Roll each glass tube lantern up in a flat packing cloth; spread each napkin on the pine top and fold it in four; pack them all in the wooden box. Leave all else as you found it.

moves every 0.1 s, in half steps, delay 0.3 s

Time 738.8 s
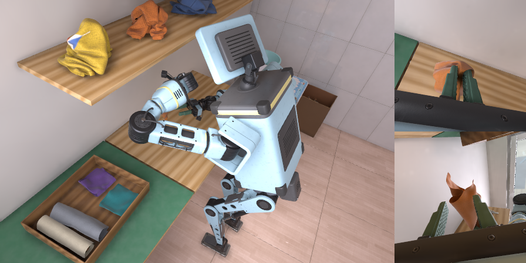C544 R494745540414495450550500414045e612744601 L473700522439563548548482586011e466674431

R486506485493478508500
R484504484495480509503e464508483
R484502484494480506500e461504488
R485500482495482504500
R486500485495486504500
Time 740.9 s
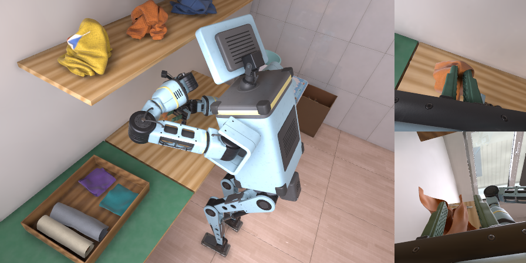C544 R483746527441479422580500440048e592754586 L473700522439563548548482586011e466674431

R489494487
R491494488500500500496
R493498491
R496498495
hold
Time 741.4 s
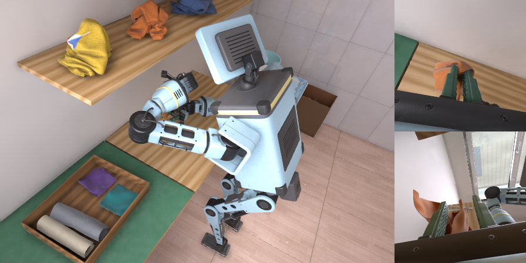C544 R480745523441479422580500440040e588754584 L473700522439563548548482586011e466674431

hold
hold
R500498500500500500486
R500498500500500500473
R500498500
R500498500500500500480
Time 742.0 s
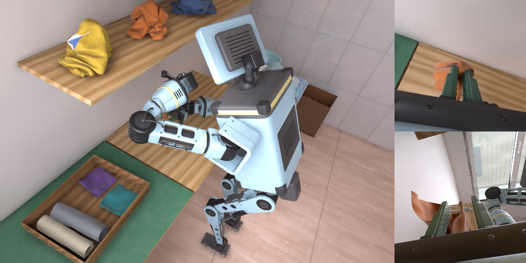C544 R479744522441479422580500440040e586754583 L473700522439563548548482586011e466674431

hold
hold
hold
hold
hold
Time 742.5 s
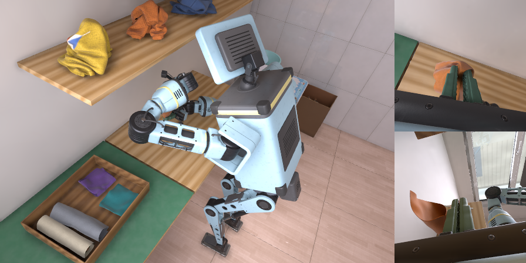C544 R479744522441479422580500440002e586754584 L473700522439563548548482586011e466674431

hold
hold
hold
hold
R503498502501500498500
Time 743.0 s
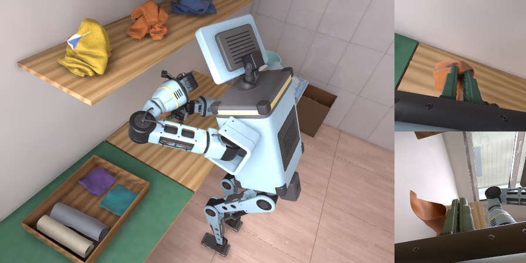C544 R479744522441479422580500440002e586754584 L473700522439563548548482586011e466674431

R506494506505500496500
R507488511509502493500 L499500497
R512484514511502490500 L499502497
R516480519514504488500 L500504496
R519476523517504487500 L499504495
R520474526518504485500 L500502493
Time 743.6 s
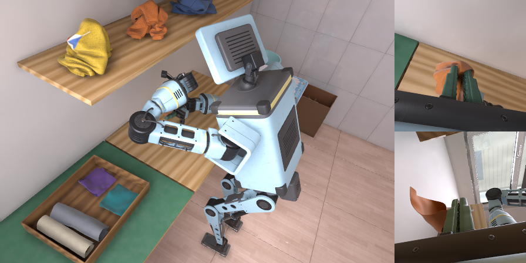C544 R480742523439485422579500439002e587752588 L473700522439563548548482586011e466674431

R521474527519504484500 L500502493
R523474528521504485500 L499502495
R523472528521504485500 L499504495
R521472527521504485500 L500504493
R521474524523504488500 L498504492
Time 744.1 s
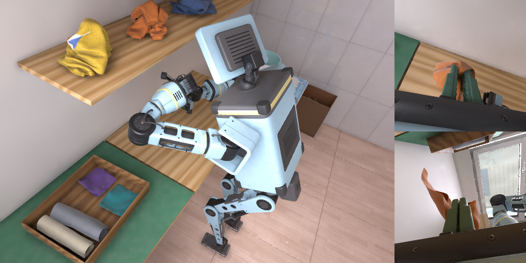C544 R486735531435508424576500435002e590727609 L472701520439563548548482586011e465675429

R519472523526504492500 L497504493
R518470520528502496500 L499504495
R516470519531500500500 L501504494
R514470515531500502500 L501504494
R513468513531500502500 L499504495
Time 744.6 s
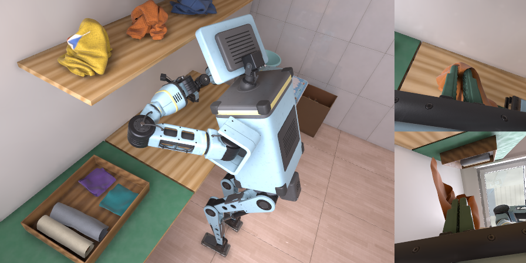C544 R491727537434528430574506433002e589700618 L472702519439563548548482586011e465676427

R512468514533498503500 L499504495
R513468517535498504500 L500504493
R514468515534498506500 L500504496
R514466515534500506500 L500504496
R512470514530500504500 L499504495
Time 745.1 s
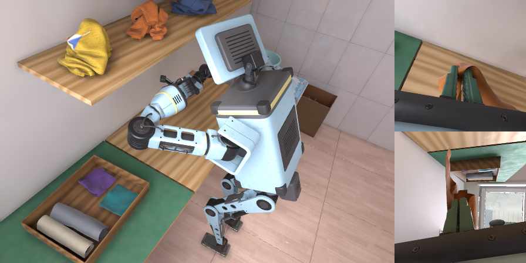C544 R495719541433545441574527438002e589664615 L472703517439563548548482586011e465677426

R505482510520500502500
R501494505e503486490
Re503506507
R500500500 L502500501
Re501506505
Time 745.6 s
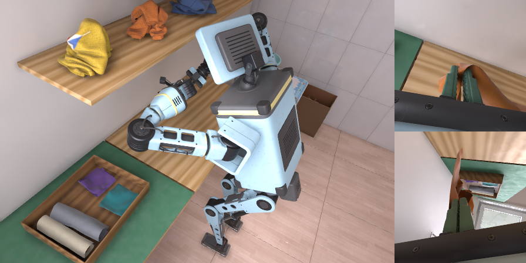C544 R498712544431555453572544447002e591638602 L472704516439563548548482586011e465678424

hold
hold
Re501506505
hold
hold
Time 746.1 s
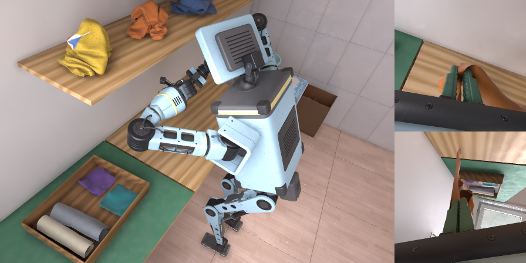C544 R498712545431555453572544447002e592639603 L472704516439563548548482586011e465678424

hold
Re501506505
hold
hold
hold
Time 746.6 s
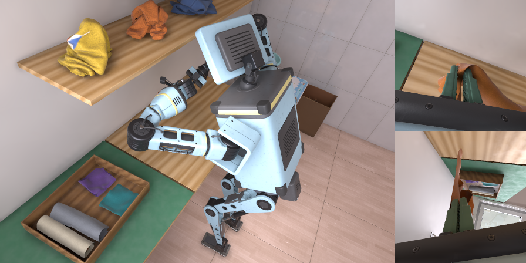C544 R498712545431555453572544447002e592640604 L472704516439563548548482586011e465677424

Re501506505
hold
R500500500
Re501508505
hold
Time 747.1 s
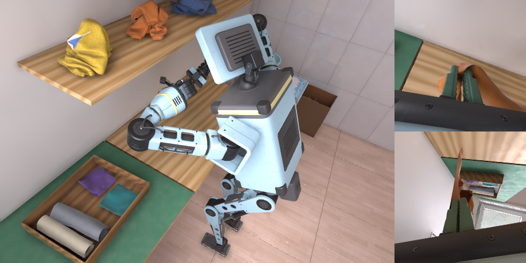C544 R498712545431555453572544446002e592641604 L472703516439563548548482586011e465677424

R500500500
Re501510505
R500498500502500501500
R504490505511500502500e510488495 L498502499
R508476510523500504500e518462478 L499502497
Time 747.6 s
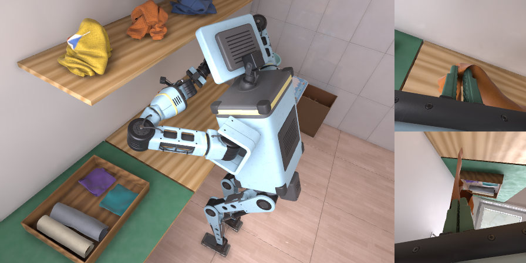C544 R498712545432556453572544447002e592642605 L472704516439563548548482586011e465677424

R510472511527500505500e523472486 L501502494
R509474508526502504500e522492499 L501502494500500500510
R509480508523504504500e516502505 L500502496
R506482506521506503500e510502503 L499500497498500499505
R502482504517506503500e503500502 L499500497
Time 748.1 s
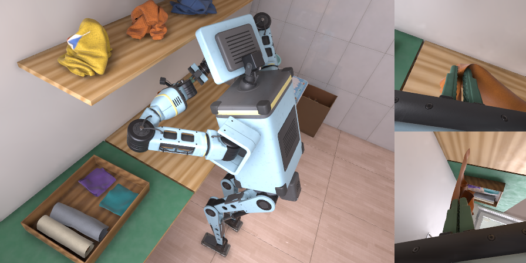C544 R500707546430560462571553454002e596638604 L472704515439563548548482586011e465678424

R502484501515508502500e500498500 L500500496501500498509
R502484501513508501500e498496496
R502488501512508503500e496496495 L500500496501498498506
R502484501512508503500e498494496 L500498493501498494500
R503484502511508502500e498496496 L500500488502498489500
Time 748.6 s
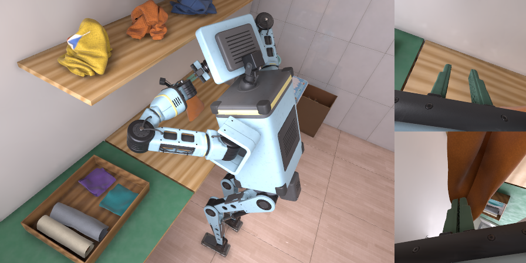C544 R501702547427564477567562460002e598638604 L472704514440564548548482586032e465678422

R503486502511506502500e498496496 L498502485505496484500
R502486501509506501500e498496496 L495502481506494478500
R502486501507506500500e498496496 L496502476508494475500
R502484504507506500500e499498497 L495504474509492470503
R502482504507506500500e499498497 L495502474509492470500
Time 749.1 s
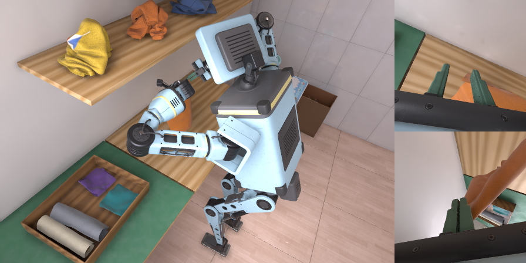C544 R502698548424564489563568462002e597637603 L472704511445568548544475586038e466678419

R502484504507506500500e498498499 L494502475509492470500
R502484501506504501500e498496496 L494502475510492468500
R502486501506504501500e498496496 L494502475510492468500
R502486501507506500500e497496498 L496500476509492470500
R502486504505506499500e498496496 L497502477509492470500
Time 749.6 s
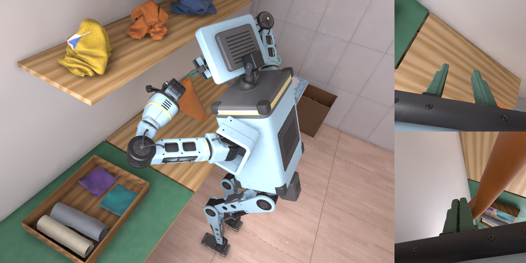C544 R503694549424565497561570463002e597636602 L470705505462577550528458586041e468682407

R502486504504504500500e499498497 L498504480509492470500
R502488501504504500500e497502501 L499506483509492470500
R500494500e492508505 L500510488510492468500
R500496500503502499500e494506506 L502514492510494468500
Re497506505 L502516497509494470500
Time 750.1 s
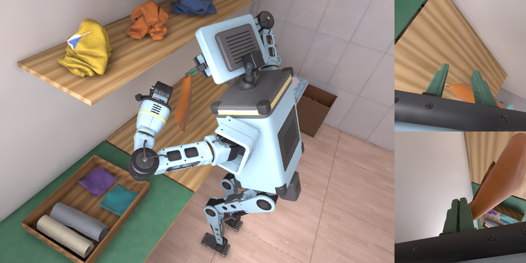C544 R503690549424565504560572464002e597636601 L469705499481581555508446584041e472685396

L504516498509492470500
L504516500509492470500
L504518500509492470500
L504518500509492470500
L505516499510492468500
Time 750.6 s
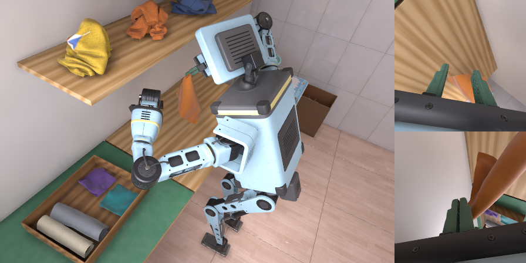C544 R503689549425565506560572464002e595637602 L470709497500579561485440579041e474689391

L505516499510492468500
L503516499509492470500
L503516499509492470500
L503516499509492470500
L504516500510492468500
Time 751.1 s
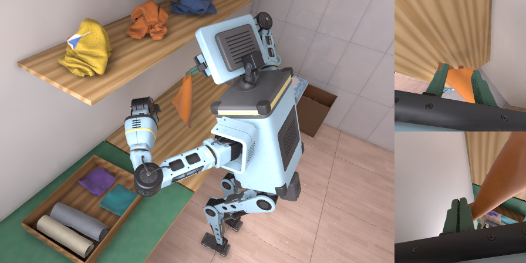C544 R503689549425565506560572464002e595637602 L471713497518572568462442572041e477693387

L504514500509492470500
L503514499509494470500e508508491
L502514501509494470500
L502514501509492470500
L503516499510492468500
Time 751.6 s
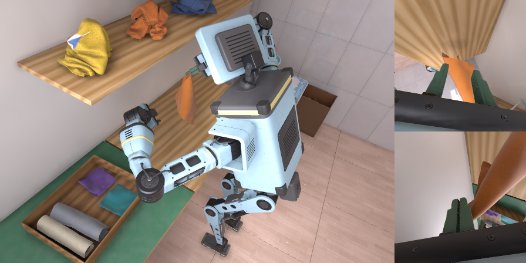C544 R503689549425565506560572464002e595637602 L472717497531559575441450564041e479697384

L501514498510492468500
L503512499509492470500
L502512501509492470500
L502514501509492470500
L500514500510492468500
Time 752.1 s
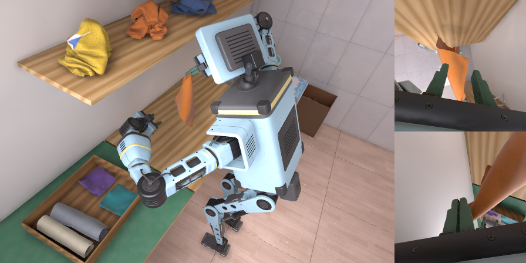C544 R503689549425565506560572464002e595637602 L472721497541542581425465556041e481701382

L500512500509492470500
L501512498509492470500
L501512498510492471500
L498512499508494475500e511532497
L500508500505496480500e512534500
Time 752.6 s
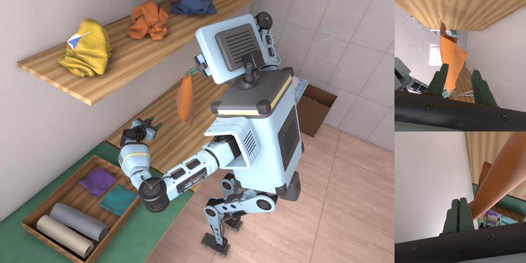C544 R503689549425565506560572464002e595637602 L472725497544523587413484548041e483706380

L500506500504496486500e510526499
L500504500503496490500
hold
hold
hold
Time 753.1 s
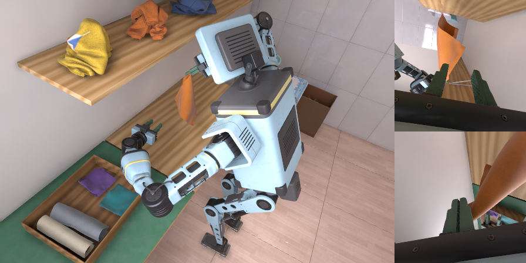C544 R503690549425566506560572464002e595637602 L472727497542509590409500542041e486713380

hold
hold
hold
hold
hold
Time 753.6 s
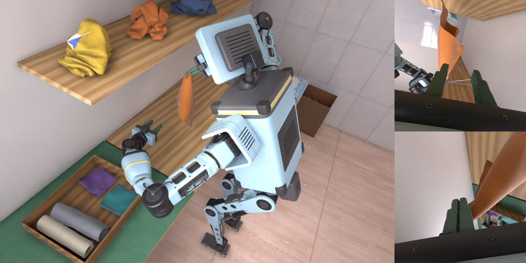C544 R503689549425565506560572464002e595637602 L472727497542509590409500542041e486713380

hold
hold
hold
hold
hold
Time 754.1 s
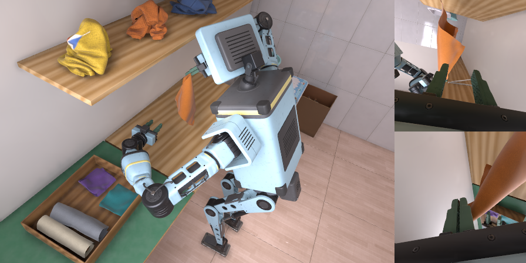C544 R503689549425565506560572464002e595637602 L472727497542509590409500542041e486713380

hold
hold
hold
hold
hold
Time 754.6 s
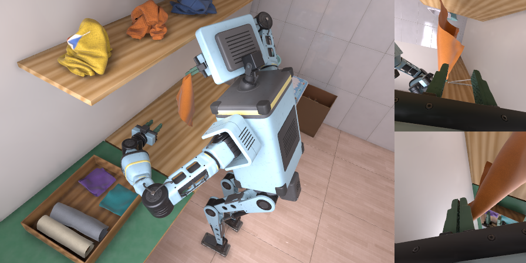C544 R503689549425565506560572464002e595637602 L472727497542509590409500542041e486713380

hold
hold
hold
hold
hold
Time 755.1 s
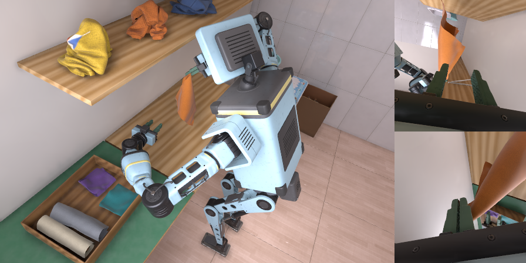C544 R503689549425565506560572464002e595637602 L472727497542509590409500542041e486713380

hold
hold
hold
hold
hold
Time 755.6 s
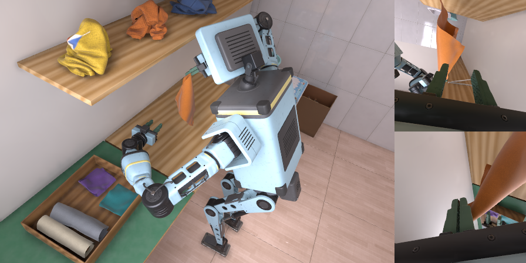C544 R503689549425565506560572464002e595637602 L472727497542509590409500542041e486713380

hold
hold
hold
hold
hold
